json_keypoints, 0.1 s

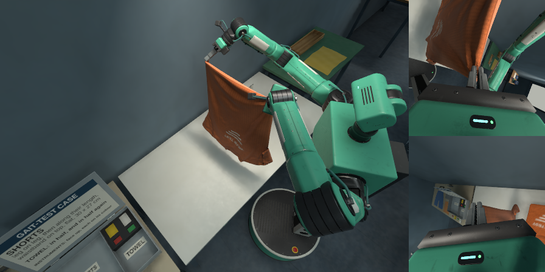R 735 -319 1540, 67 35 -65, -8 -84 -54, 3. L 400 -90 1551, 10 -70 -71, -17 -71 68, 4. Base. Camera 465 604 2240, 18 -54 -82, -96 -27 -4
{"right": {"points": [654.6, -361.3, 1618.2, 736.3, -309.5, 1546.3, 734.5, -328.6, 1534.1]}, "left": {"points": [387.2, -6.1, 1636.2, 397.4, -98.6, 1559.4, 401.6, -81.5, 1543.1]}, "base": [0.0, 0.0, 0.000]}

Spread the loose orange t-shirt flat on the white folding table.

{"right": {"points": [655.7, -366.3, 1618.0, 737.9, -314.3, 1546.7, 735.7, -335.4, 1533.2]}, "left": {"points": [387.7, -12.6, 1635.7, 398.3, -103.7, 1557.8, 401.7, -89.5, 1544.2]}, "base": [0.0, -0.1, 0.000]}
